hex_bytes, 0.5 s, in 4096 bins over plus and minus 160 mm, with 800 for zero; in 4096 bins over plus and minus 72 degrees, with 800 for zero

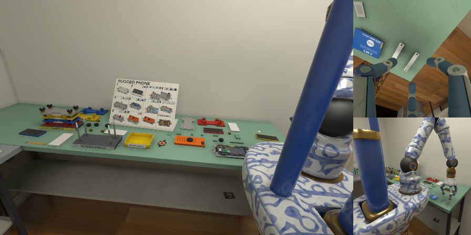R 628 433 700, 1 100 0, 100 -1 -4, 70, tips 0 -43 146, 37 21 147, -37 21 147. Base. Camera 504, 2 40 92, 100 -5 0

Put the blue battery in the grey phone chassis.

803800804800800800825800800800800800800800800800709CBC7F2
